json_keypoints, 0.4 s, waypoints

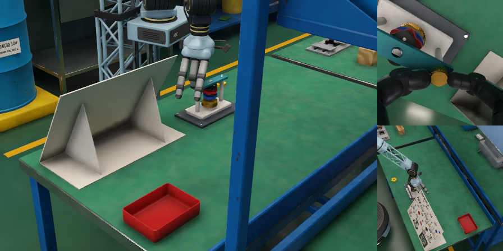R 496 -478 976, 1 -2 -100, 21 -98 2, 19, tips 0 -24 157, 30 118 162, 0 19 159, -30 118 163. Base. Camera 1174 -1846 1640, -41 78 -47, 88 47 2
{"arm": {"points": [495.4, -475.5, 1096.1, 492.3, -459.0, 975.6, 500.5, -497.6, 976.6], "thumb": [0.0, -23.8, 156.7], "index": [30.3, 118.1, 162.2], "middle": [0.0, 19.0, 158.7], "ring": [-30.3, 118.1, 162.5]}, "base": [0.0, 0.0, 0.000]}

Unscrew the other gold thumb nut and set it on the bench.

{"arm": {"points": [495.5, -477.4, 1096.1, 488.3, -472.4, 975.8, 508.6, -486.0, 976.5], "thumb": [0.0, -15.0, 153.7], "index": [30.3, 105.9, 170.4], "middle": [0.0, 6.3, 152.9], "ring": [-30.3, 105.3, 171.0]}, "base": [0.0, -0.1, 0.000]}
